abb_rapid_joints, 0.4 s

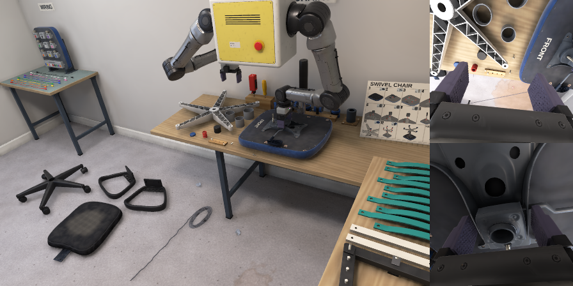R joints 15 14 -72 91 19 -82 -21, 265 -4 741, 0 0 -100, -100 0 0, 85. L joints -11 50 -12 130 45 -98 37, 295 338 949, 0 0 -100, 0 -100 0, 94. Torso joints 485. Base. Camera -1225 -672 1640, 67 53 -52, 55 -82 -14
T_ROB_R: MoveAbsJ [14.9,14.5,-72.5,90.9,19.1,-81.9,-20.7], vmax, fine, tool0;
T_ROB_R: g_MoveTo 85.3;
T_ROB_L: MoveAbsJ [-11.0,50.4,-12.3,130.4,44.8,-98.1,37.5], vmax, fine, tool0;
T_ROB_L: g_MoveTo 94.0;
Set_torso [485.1];
Set_base [0.0,0.0,0.0];

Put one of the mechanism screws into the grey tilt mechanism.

T_ROB_R: MoveAbsJ [14.9,14.5,-72.5,90.9,19.0,-81.8,-20.6], vmax, fine, tool0;
T_ROB_R: g_MoveTo 90.4;
T_ROB_L: MoveAbsJ [-11.0,50.4,-12.2,130.4,44.9,-98.2,37.5], vmax, fine, tool0;
Set_base [-0.1,0.2,0.0];
